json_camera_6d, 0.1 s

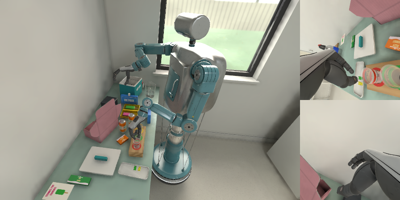R -212 -135 989, -40 87 30, -91 -40 -7, 66, tips 15 6 124, 21 88 125, 4 87 126. L -84 229 861, 13 95 29, 81 -28 52, 3, tips 15 -33 124, 16 -60 126, 7 -43 74. Base. Camera 837, 4 -82 -57
{"right": {"position": [-0.212, -0.135, 0.989], "rotation": [-0.059, 0.304, -0.951, -0.915, -0.397, -0.071], "gripper": 0.066, "thumb": [0.015, 0.006, 0.124], "index": [0.021, 0.088, 0.125], "middle": [0.004, 0.087, 0.126]}, "left": {"position": [-0.084, 0.229, 0.861], "rotation": [-0.571, -0.169, 0.804, 0.810, -0.275, 0.518], "gripper": 0.003, "thumb": [0.015, -0.033, 0.124], "index": [0.016, -0.060, 0.126], "middle": [0.007, -0.043, 0.074]}, "base": [0.000, 0.000, 0.000]}

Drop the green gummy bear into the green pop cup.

{"right": {"position": [-0.212, -0.135, 0.989], "rotation": [-0.059, 0.304, -0.951, -0.915, -0.398, -0.070], "gripper": 0.067, "thumb": [0.015, 0.007, 0.124], "index": [0.021, 0.088, 0.125], "middle": [0.004, 0.087, 0.126]}, "left": {"position": [-0.080, 0.232, 0.844], "rotation": [-0.690, -0.210, 0.693, 0.720, -0.301, 0.626], "gripper": 0.001, "thumb": [0.015, -0.036, 0.124], "index": [0.016, -0.057, 0.126], "middle": [0.006, -0.043, 0.073]}, "base": [0.000, 0.000, 0.000]}
